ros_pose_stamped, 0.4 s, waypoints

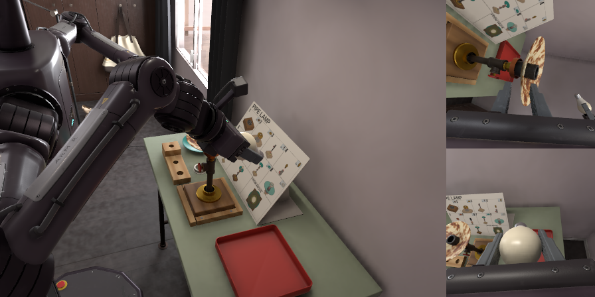R 484 -301 475, 74 20 -65, 18 -98 -10, 56. L 479 119 298, 43 -80 -43, 20 -38 90, 30. Base. Camera 225 -786 846, 32 76 -57, 94 -34 7
right_pose: {position: {x: 0.4839, y: -0.3011, z: 0.4753}, orientation: {x: -0.905, y: -0.059, z: -0.412, w: 0.084}}
right_gripper: {position: 0.0564}
left_pose: {position: {x: 0.4786, y: 0.1194, z: 0.2976}, orientation: {x: 0.819, y: 0.206, z: 0.129, w: 0.519}}
left_gripper: {position: 0.0297}
base: {forward: 0.0000, left: 0.0000, turn_left: 0.000}

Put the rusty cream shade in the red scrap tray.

right_pose: {position: {x: 0.4840, y: -0.3015, z: 0.4754}, orientation: {x: -0.905, y: -0.059, z: -0.412, w: 0.084}}
right_gripper: {position: 0.0506}
left_pose: {position: {x: 0.4932, y: 0.0912, z: 0.2845}, orientation: {x: 0.819, y: 0.207, z: 0.129, w: 0.519}}
